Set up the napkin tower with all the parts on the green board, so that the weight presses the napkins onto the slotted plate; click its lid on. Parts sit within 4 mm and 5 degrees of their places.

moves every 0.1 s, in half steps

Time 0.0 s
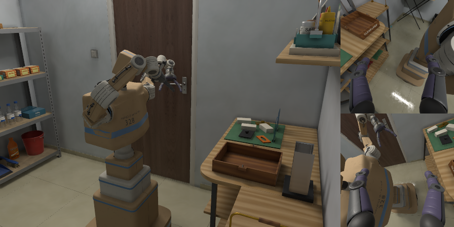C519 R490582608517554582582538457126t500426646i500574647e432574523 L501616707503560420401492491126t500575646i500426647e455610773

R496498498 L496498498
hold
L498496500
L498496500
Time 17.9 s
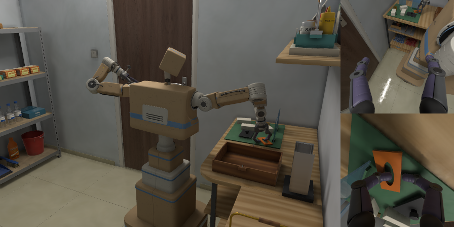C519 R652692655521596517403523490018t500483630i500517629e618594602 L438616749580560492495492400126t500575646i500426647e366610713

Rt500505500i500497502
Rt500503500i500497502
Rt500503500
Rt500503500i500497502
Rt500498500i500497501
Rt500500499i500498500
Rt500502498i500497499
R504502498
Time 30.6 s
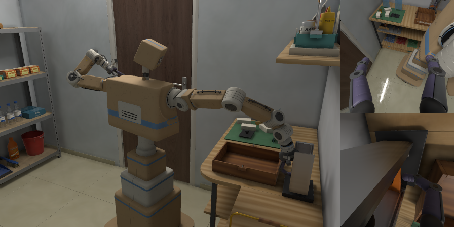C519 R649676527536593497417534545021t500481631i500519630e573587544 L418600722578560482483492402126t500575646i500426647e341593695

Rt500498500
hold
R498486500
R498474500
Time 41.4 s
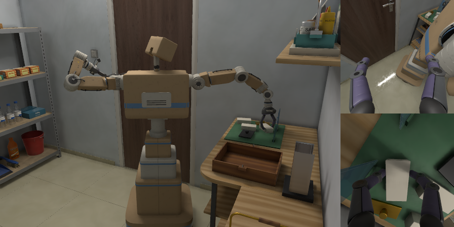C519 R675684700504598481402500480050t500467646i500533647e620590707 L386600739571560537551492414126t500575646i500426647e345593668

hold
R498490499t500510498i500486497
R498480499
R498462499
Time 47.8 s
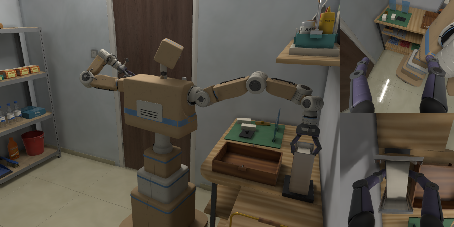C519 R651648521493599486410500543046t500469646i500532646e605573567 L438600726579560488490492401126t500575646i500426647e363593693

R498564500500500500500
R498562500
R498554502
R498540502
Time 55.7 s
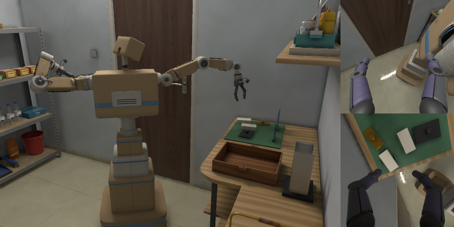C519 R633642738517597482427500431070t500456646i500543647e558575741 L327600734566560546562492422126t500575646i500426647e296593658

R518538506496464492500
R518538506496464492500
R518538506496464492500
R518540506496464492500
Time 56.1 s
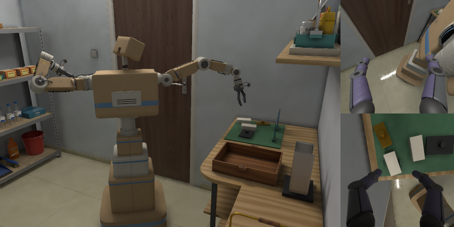C519 R638651740527595485448501414070t500456646i500543647e559576740 L327600734566560546562492422126t500575646i500426647e296593658

R518540506498466493500
R516540505498466493500
R515546504496470492500
R512550504497476495500
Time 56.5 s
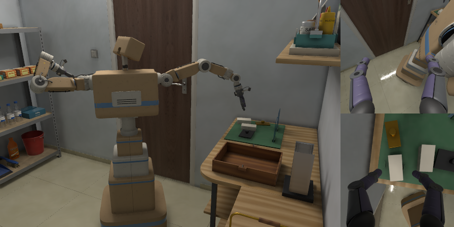C519 R642661742534593490471500404070t500456646i500543647e560579738 L327600734566560546562492422126t500575646i500426647e296593658

R507544501498486496500
R503528500500494497500
R498512499
hold
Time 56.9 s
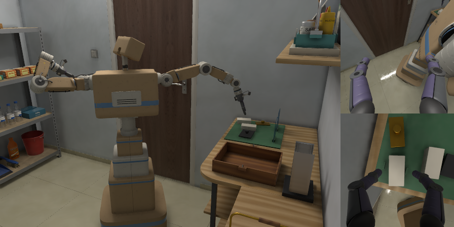C519 R643668742536593491477500403070t500456646i500543647e562584738 L327600734565560546562492422126t500575646i500426647e296593658

hold
hold
R498498499
R498504499
R497514500502498501500
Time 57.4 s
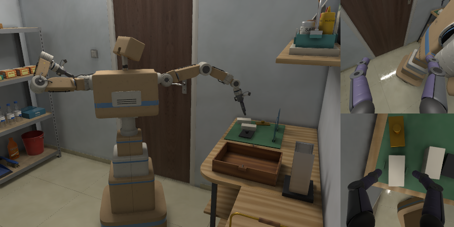C519 R643669742536593491477500403070t500456646i500543647e562584738 L327600734566560546562492422126t500575646i500426647e296593658

R497530500
R497546500500498500500
R498552499
R498548499501498498500
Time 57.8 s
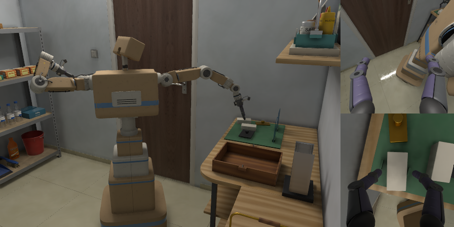C519 R643679742536593492479500402070t500456646i500543647e563591738 L327600734566560546562492422126t500575646i500426647e296593658

R498536499
R500524500
R498512499
R498502499
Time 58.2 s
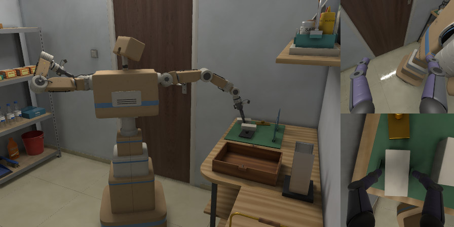C519 R643684742536593493479500402070t500456646i500543647e564596737 L327600734565560546562492422126t500575646i500426647e296593658

hold
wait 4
R499496502
hold
R497496500
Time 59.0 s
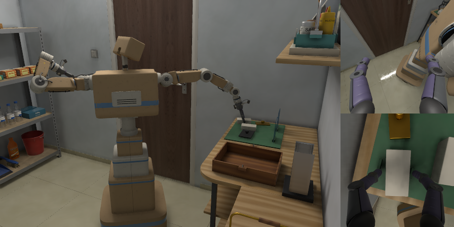C519 R643684743537593493479500402070t500456646i500543647e564596737 L327600734565560546562492422126t500575646i500426647e296593658

hold
hold
Rt500505500i500495500
hold
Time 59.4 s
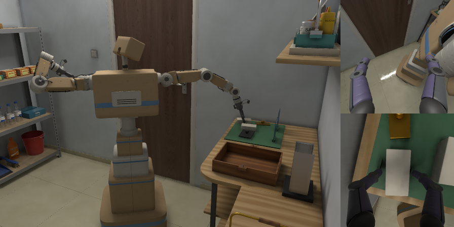C519 R643684743537593493479500402066t500458646i500541647e564596738 L327600734565560546562492422126t500575646i500426647e296593658

Rt500505500i500495500
Rt500505500i500495500
Rt500505500i500495500
Rt500505500i500495500
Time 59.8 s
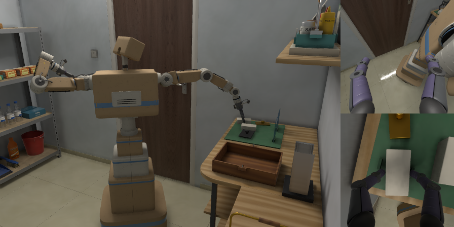C519 R643684743537593493479500402054t500465646i500536647e564596738 L327600734565560546562492422126t500575646i500426647e296593658

Rt500505500i500495500
Rt500505500i500495500
Rt500502499i500497499
Rt500505499i500491499
Rt500508498i500486497
Rt500509498
R498494499t500510498i500486497
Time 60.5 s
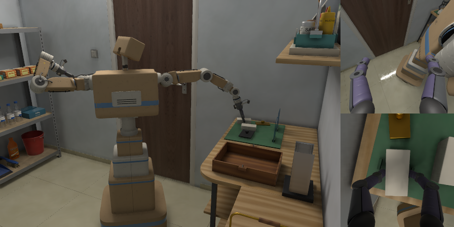C519 R643684743536593493479500402048t500468646i500532646e564596738 L327600734565560546562492422126t500575646i500426647e296593658

R498486499t500510498
R498472499
R498452499
R495432493500504500500
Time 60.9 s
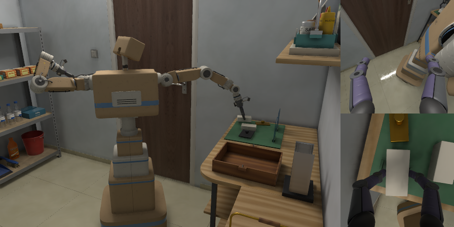C519 R643678742537593493479501402046t500469646i500532646e563592738 L328600734565560546562492422126t500575646i500426647e296593658

R488420473500516500500
R480420451499528502500
R478420437499536502500
R475428435500538500500
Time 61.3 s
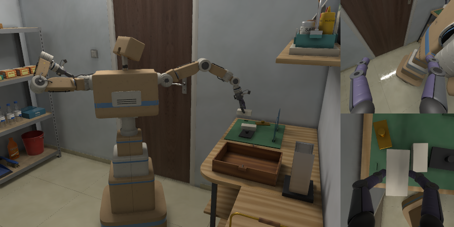C519 R639662732534593485459501409046t500469646i500532646e560577736 L327600734565560546562492422126t500575646i500426647e296593658

R475432432500540500500
R475432432499540502500
R477432433499540502500
R475432435499540502500
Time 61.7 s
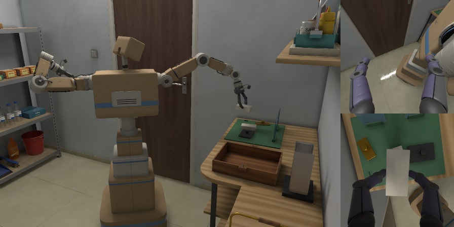C519 R634648718529593476435501424046t500469646i500532646e556567732 L327600734565560546562492422126t500575646i500426647e296593658

R477432433499540502500
R477434433500538500500
R477434436498538499500
R477434436497538500500
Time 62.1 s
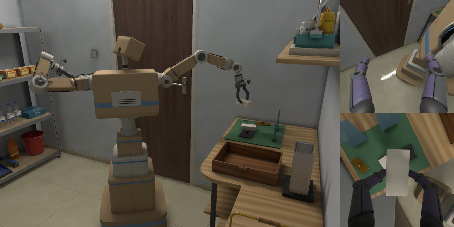C519 R629634703521593469416501446046t500469646i500532646e553562728 L327600734566560546562492422126t500575646i500426647e296593658

R477436439499536502500
R481444447499532502500
R487458459500524500500
R491474475500516500500
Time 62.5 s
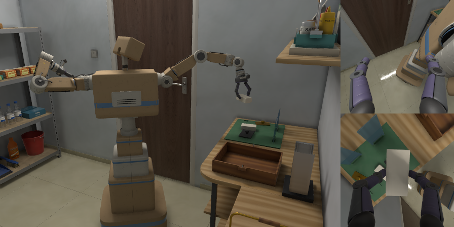C519 R626624693514593466407501464046t500469646i500532646e553561726 L327600734566560546562492422126t500575646i500426647e296593658

R494486488
hold
hold
hold
B500498498
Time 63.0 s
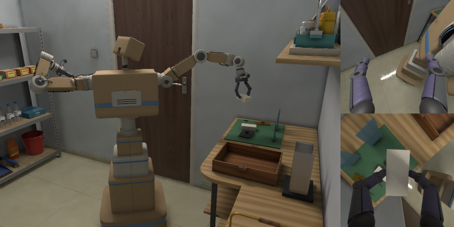C519 R625624692513593465406500466046t500469646i500532646e553561725 L327600734566560546562492422126t500575646i500426647e296593658

B500492491
B500484482
B501475472
B501466463
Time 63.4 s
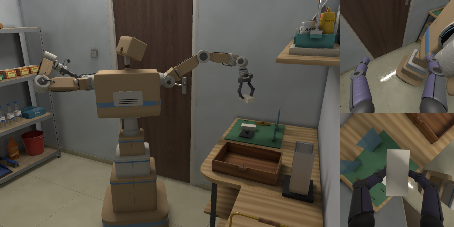C519 R630623683512593465404501471046t500469646i500532646e560561720 L334601739568559543558492419126t500575646i500426647e300593665

B500459455
B499452446
B499446439
B499442435
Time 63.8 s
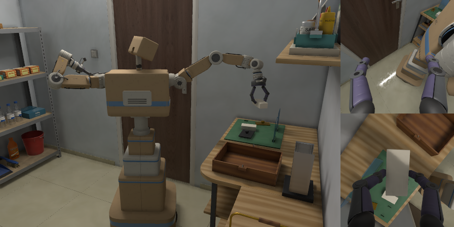C519 R644623654506593463401501485046t500469646i500532646e580561701 L360601755574560532545492411126t500575646i500426647e315593686

B499438430
B498436428
B498436428
B498435428
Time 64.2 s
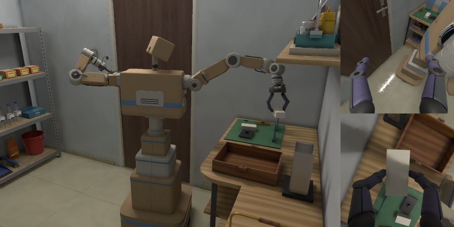C519 R656624611498593463400500506046t500469646i500531646e603561670 L400600769579560516525492404126t500575646i500426647e340593712

B498436428
B499438430
B499444437
B499448443
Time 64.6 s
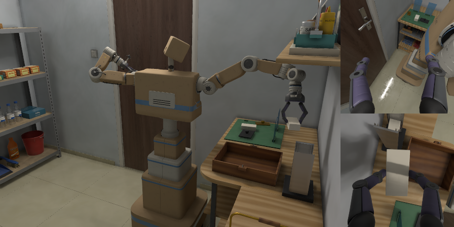C519 R658624568490593464404500527046t500469646i500531646e618561637 L439600775580560500505492400126t500575646i500426647e369593731

R492492502498500500500 B499453447
B500461456
R496496502 B500468464
B500477474
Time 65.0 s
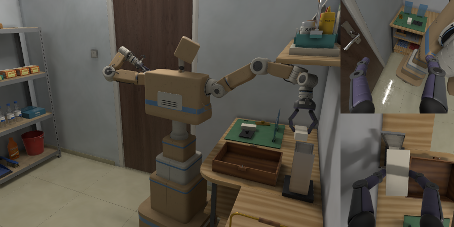C519 R654624539485593466408500540046t500469646i500531646e624560614 L466600774579560489492492401126t500575646i500426647e391593740

B500486484
B500493493
hold
hold
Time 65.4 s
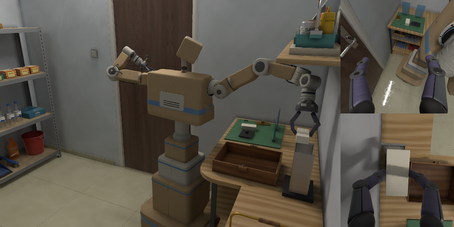C519 R652623533484593466409500542046t500469646i500531646e625560608 L471600773579560486489492401126t500575646i500426647e396593741

hold
hold
hold
hold
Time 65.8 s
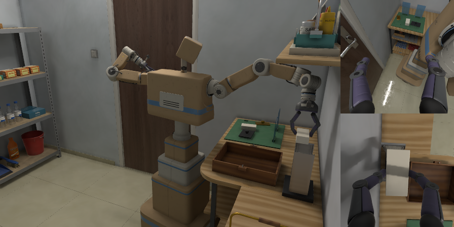C519 R653624533484593466409500542046t500469646i500531646e625561608 L471600773579560487489492401126t500575646i500426647e395593741

hold
R499500490
R501506478
R502518466500502500500
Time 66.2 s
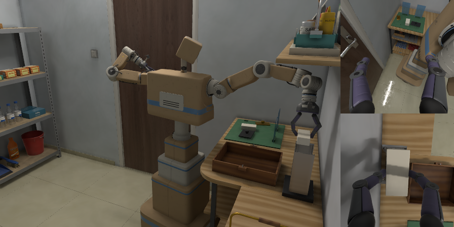C519 R653625530484593466409500542046t500469646i500531646e626564606 L471600773579560486489492401126t500575646i500426647e395593741

R504526463
R503526475
R501520492
R498516500
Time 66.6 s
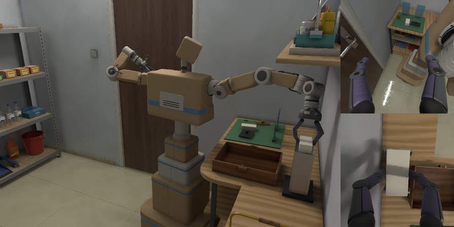C519 R654631526484593466410500543046t500469646i500531646e627572602 L471600773579560487489492401126t500575646i500426647e395593741

R498516502
R498518502
R498524502
R500538502
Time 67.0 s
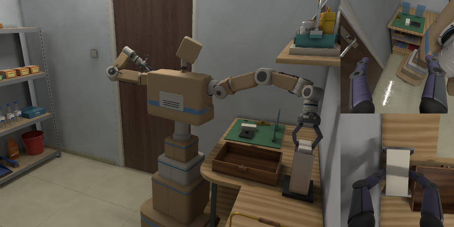C519 R653636526484593466410500543046t500469646i500531646e627572601 L471600773579560487489492401126t500575646i500426647e395593741

R498552502
R498558500
R498560502
R500556502
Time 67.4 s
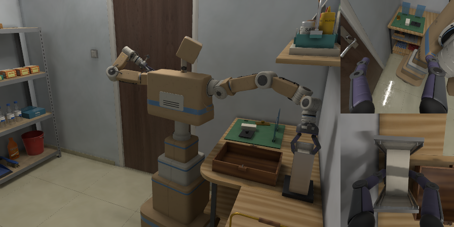C519 R653650526484593466410500543046t500469646i500531646e628576600 L471600773579560487489492401126t500575646i500426647e395593741

R500550502
R500532502
R498520502
R498512500
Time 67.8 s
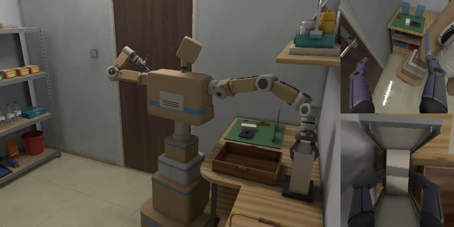C519 R653657526484593466410500543046t500469646i500531646e628580598 L471600773579560487489492401126t500575646i500426647e395593741

R498508500
R498504502
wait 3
Rt500504499i500493499
Rt500501500i500499500
Rt500498500i500502500
Rt500496500i500504500
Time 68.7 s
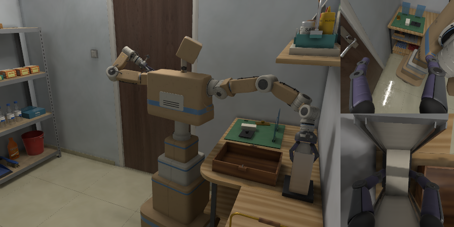C519 R653658526484593466410500543049t500467646i500533646e628581598 L471600773579560487489492401126t500575646i500426647e395593741

Rt500489500i500510500
Rt500489500i500511500
Rt500493500i500507500
hold
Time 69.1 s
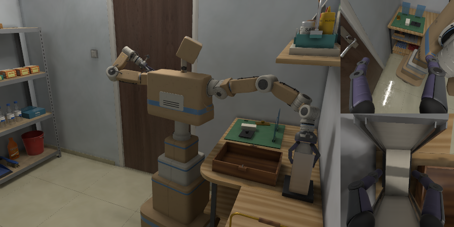C519 R653658526484593466410500543070t500456646i500543647e628581598 L471600773579560487489492401126t500575646i500426647e395593741

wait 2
R500496500
R500494500
R498488502
R498478502
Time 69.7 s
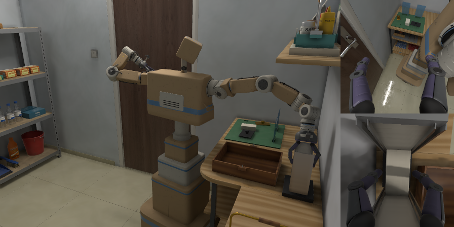C519 R653657526484593466410500543070t500456646i500543647e628581598 L471600773579560487489492401126t500575646i500426647e395593741

R498462502
R500442500
R498420500
R498402502
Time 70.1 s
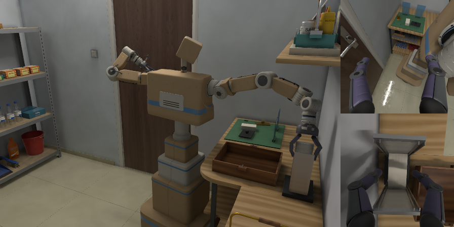C519 R653646526484593466410500543070t500456646i500543647e628575600 L471600773579560487489492401126t500575646i500426647e395593741

R499394510500502500500
R499394522500506500500
R496422549502512500500
R493462583500518500500
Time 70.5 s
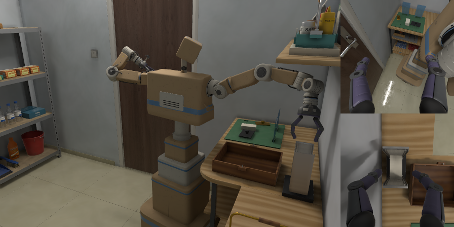C519 R653626531483593467412501547070t500456646i500543647e627566606 L471600773579560487489493401126t500575646i500426647e395593741

R494494605500522500500
R495504611500524502500
R495510611502526502500
R495514611502526502500
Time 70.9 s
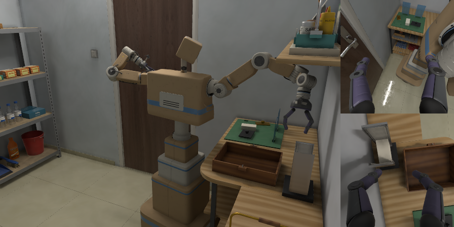C519 R652626554477592469421501561070t500456646i500543647e625553618 L471600773579560487489492401126t500575646i500426647e395593741

R493516610502526502500
R493520610502526502500
R492522608502526500500
R492524608502526500500
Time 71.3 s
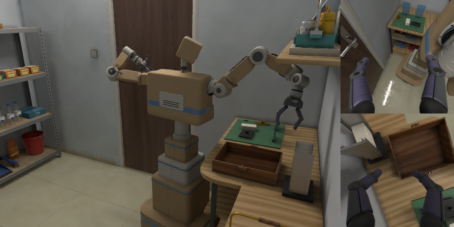C519 R651631577472592474433501574070t500456646i500543647e622547625 L471600773579560487489492401126t500575646i500426647e395593741

R494524609502526502500e493498493
R494524607502526502500e499510476
R494526609502526502500e503514477
R494526607502526502500
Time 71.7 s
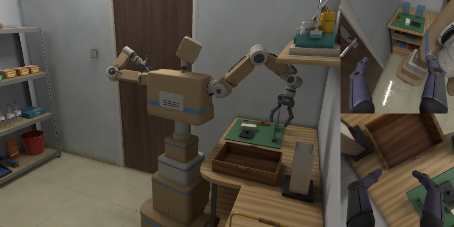C519 R650636600467592479447501585070t500456646i500543647e621547623 L471600773579560487489492401126t500575646i500426647e395593741

R494524609502526502500
R494524607502526500500
R492524610502526500500
R494524607502526500500
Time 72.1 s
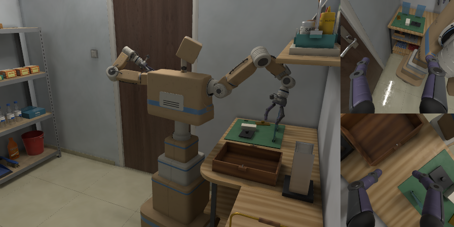C519 R649641623464592485463501593070t500456646i500543647e625550622 L471600773579560487489492401126t500575646i500426647e395593741

R494524607502526502500
R494524607502526502500
R494524605502526500500
R494526607504526500500
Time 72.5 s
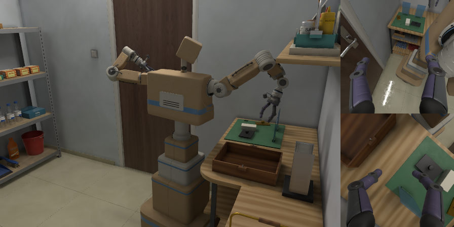C519 R647646646461592491481501598070t500456646i500543647e632556625 L471600774579560487489492401126t500575646i500426647e395593741

R494524607504526500500
R494524609504528500500
R494524609502528500500
R496524607502526502500
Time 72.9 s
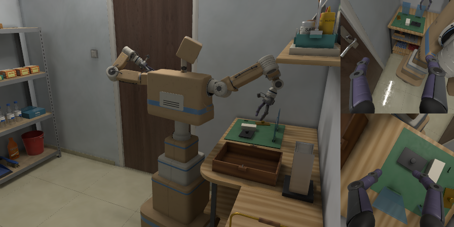C519 R646652669460592498499501600070t500456646i500543647e639562632 L471600774579560487489492401126t500575646i500426647e395593741

R496522607504526502500
R494522607504526500500
R494522607504526500500
R496522605504528500500
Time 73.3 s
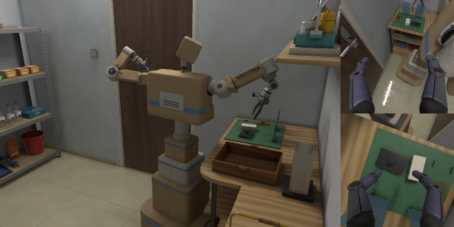C519 R645657692459591505516502599070t500456646i500543647e645567644 L471601774579560487489492401126t500575646i500426647e395593741

R497528599504526500500
R498536585504522500500
R499538559504516498500
R501532530
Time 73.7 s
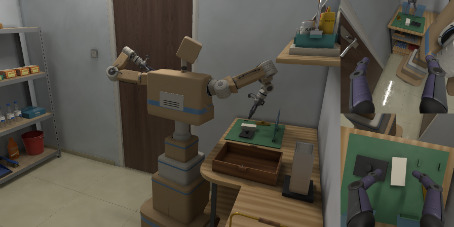C519 R644665710461591511530501595070t500456646i500543647e647573655 L471601774579560486489492401126t500575646i500426647e395593741

R503522510
R502508500502502500500
hold
hold
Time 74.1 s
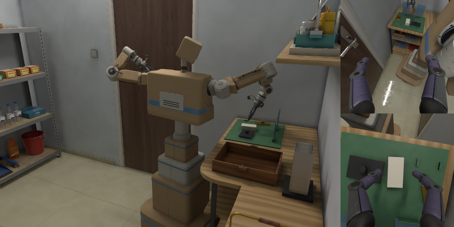C519 R644668711461591513532500595070t500456646i500543647e648575656 L471601774579560486489492401126t500575646i500426647e395593741

hold
hold
R501500494
hold
hold
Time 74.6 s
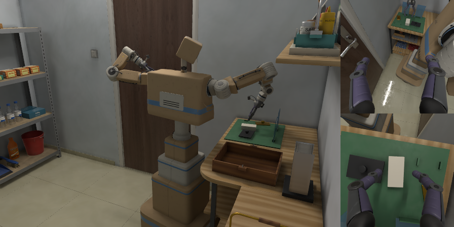C519 R644668711461591513532500595070t500456646i500543647e648575656 L471601774579560486489492401126t500575646i500426647e395593741

hold
R500508496
R499522494
R501542494
R502554496
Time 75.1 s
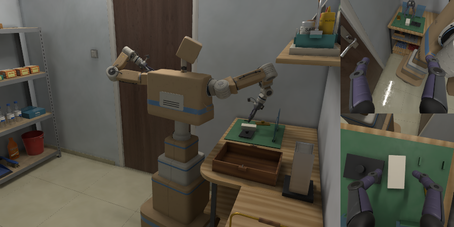C519 R644673710461591513532500595070t500456646i500543647e649578656 L471601774579560486489492401126t500575646i500426647e395593741

R500552496
R500542496
R500530498
R500518498
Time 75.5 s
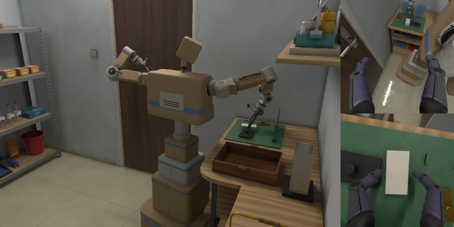C519 R645683710461591513532500595070t500456646i500543647e650584659 L471601774579560486489492401126t500575646i500426647e395593741

R500508498
hold
hold
hold
Rt500505500i500495500
